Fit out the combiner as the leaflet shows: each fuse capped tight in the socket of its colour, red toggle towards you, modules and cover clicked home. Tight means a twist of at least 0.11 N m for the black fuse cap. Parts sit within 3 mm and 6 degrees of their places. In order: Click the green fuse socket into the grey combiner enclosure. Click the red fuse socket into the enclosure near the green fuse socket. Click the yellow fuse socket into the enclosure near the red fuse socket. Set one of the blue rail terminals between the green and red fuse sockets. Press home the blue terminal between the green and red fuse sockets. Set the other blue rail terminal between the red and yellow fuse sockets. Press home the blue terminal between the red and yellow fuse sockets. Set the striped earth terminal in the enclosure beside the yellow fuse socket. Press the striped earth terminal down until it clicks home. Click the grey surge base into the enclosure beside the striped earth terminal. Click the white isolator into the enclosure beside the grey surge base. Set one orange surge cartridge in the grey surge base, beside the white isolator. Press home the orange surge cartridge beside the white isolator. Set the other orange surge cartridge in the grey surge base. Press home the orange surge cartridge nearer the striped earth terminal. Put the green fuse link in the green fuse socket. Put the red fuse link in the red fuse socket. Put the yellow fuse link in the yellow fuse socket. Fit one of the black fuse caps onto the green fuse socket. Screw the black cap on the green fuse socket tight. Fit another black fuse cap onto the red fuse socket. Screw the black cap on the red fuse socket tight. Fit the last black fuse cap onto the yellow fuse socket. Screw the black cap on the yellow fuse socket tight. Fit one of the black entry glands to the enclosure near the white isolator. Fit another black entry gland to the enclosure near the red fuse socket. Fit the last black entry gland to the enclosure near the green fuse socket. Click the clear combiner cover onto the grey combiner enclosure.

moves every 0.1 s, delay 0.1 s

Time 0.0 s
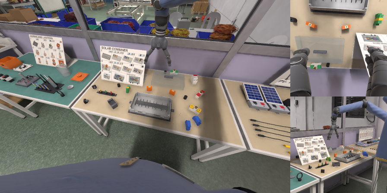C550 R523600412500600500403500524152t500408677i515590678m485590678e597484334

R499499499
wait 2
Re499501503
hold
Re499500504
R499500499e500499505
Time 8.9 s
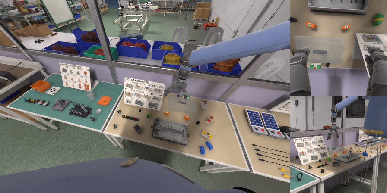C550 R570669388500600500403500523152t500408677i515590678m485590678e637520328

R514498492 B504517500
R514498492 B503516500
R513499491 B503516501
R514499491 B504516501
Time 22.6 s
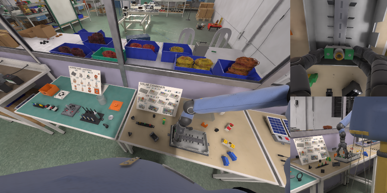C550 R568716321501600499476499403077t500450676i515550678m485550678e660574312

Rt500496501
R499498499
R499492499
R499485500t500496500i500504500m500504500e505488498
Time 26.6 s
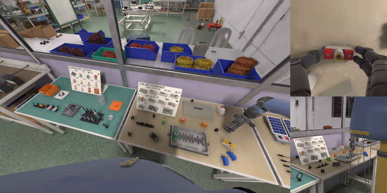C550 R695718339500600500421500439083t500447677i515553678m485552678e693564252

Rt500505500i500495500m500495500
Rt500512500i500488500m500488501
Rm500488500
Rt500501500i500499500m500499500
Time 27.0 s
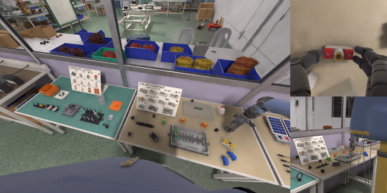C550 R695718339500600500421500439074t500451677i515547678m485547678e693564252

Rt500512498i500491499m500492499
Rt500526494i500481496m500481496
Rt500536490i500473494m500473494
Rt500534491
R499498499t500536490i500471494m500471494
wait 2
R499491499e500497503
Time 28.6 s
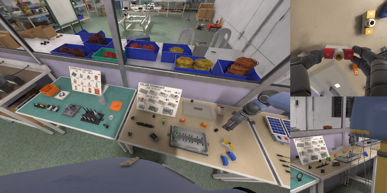C550 R671699335501600500428501431069t500454676i515546678m485545678e695557245

R438499489500488501500e497502513
R438499489500488501500e497501515
R439498488499487501500
R439498488499487501500
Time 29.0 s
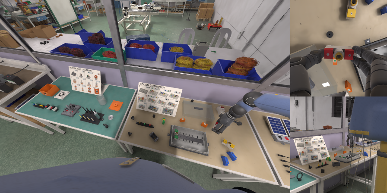C550 R644698330501600500442501418069t500454676i515546678m485545678e693556252

R439499489499487501500
R438500489499487501500e492503531
R439499489500487501500e489502534
R439499488500488501500
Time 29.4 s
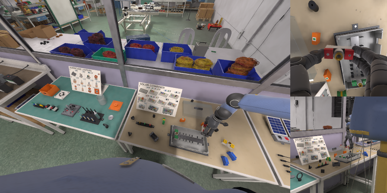C550 R617699325501600500459500409069t500454676i515546678m485545678e689557266

R439499488499489501500
R439500489499491500500e479510546
R441505489500492500500e477512546
R450515491500494501500e476518539
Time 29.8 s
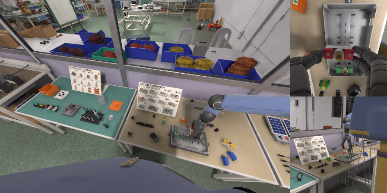C550 R591700320501600500473500404069t500454676i515546678m485545678e679562287

R463523492
R480522495
R493516498
R499507499
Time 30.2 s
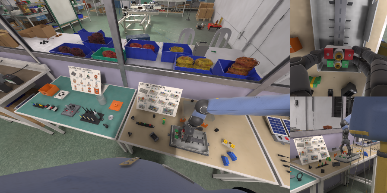C550 R581709317500600499476500403069t500454676i515546678m485545678e673570296

R499500499500500500500
hold
hold
R499503501
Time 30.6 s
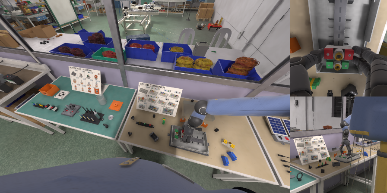C550 R581710317500600499476500403069t500454676i515546678m485545678e673570296

R499508501
R499512500
R499513500
R499511500
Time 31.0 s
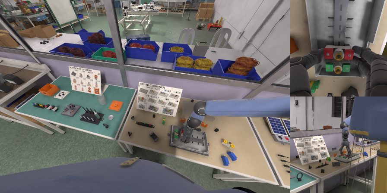C550 R581715318500600499476499403069t500454676i515546678m485545678e672574296

R499508499
R499509499
R499511499
hold
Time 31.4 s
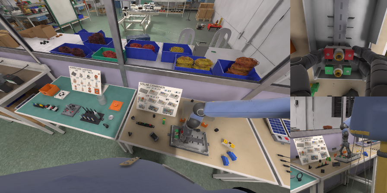C550 R581717319500600499476499403069t500455676i515546678m485545678e672576297

hold
R499504499t500527494i500478497m500478497e500500500
R499499499t500509499i500492500m500492500
R498499499t500499500i500501500m500501500
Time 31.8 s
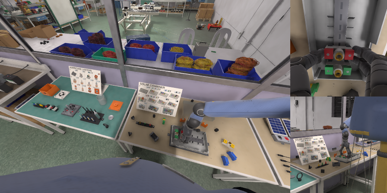C550 R581716318500600499476499403070t500454676i515547678m485546678e672574297

Rt500498500i500502500m500502500
Rt500497500i500503500m500503500
Rt500496500i500503500m500503500
Rt500493500i500506500m500506500
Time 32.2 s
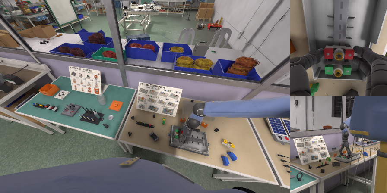C550 R581717318500600499476499403076t500450676i515550678m485549678e672575297

Ri500504500m500505500
R500499499m500503500
hold
Rt500500501
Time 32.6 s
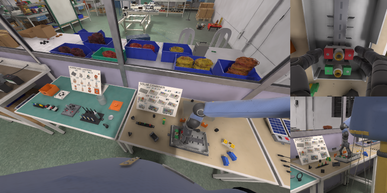C550 R581717318500600499476499403086t500445677i515553678m485553678e672575297

hold
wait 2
R499492499
R500485499t500496500i500505500m500505500
R507477497500499500500t500493500i500507500m500507500
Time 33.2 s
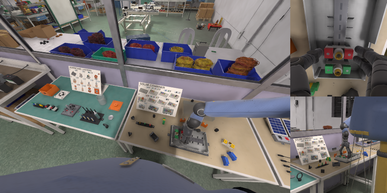C550 R581714318500600499476499403087t500445677i515554678m485554678e672573296

R518473496500496500500m500507500
R535481493500491500500i500504500
R549493490500487500500e530484448
R555498489500483500500e529484444
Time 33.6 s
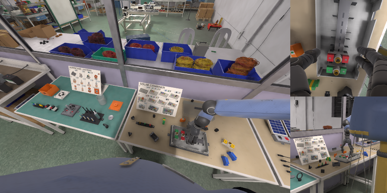C550 R596706315500600500488500401099t500439677i515560678m485560678e683565280

R555498490500480500500
R555497489500478499500
R555497489500477499500
R554498490500476500500
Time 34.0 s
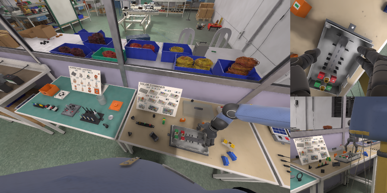C550 R621706311500600499521499402100t500438677i515560678m485560678e692560255

R554498490501476500500e512507437
R556497489501476499500e510509437
R557498488500477499500
R555498489500479500500
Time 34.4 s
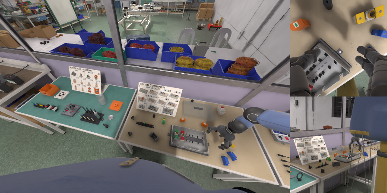C550 R646705307500600500555500416100t500438677i515560678m485560678e697561231

R553497490500481500500
R547497491500484499500
R539498492501489499500
R527498494501493499500
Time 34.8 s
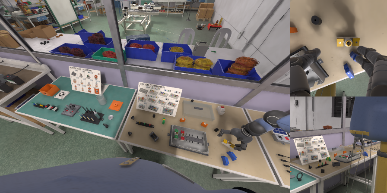C550 R668705303499600500573500432100t500438677i515560678m485560678e697560216

R516498496500496499500
R507498499
hold
hold
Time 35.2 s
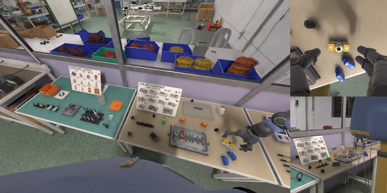C550 R673705302500600500575500434100t500438677i515560678m485560678e697560214

hold
hold
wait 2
R498498500
hold
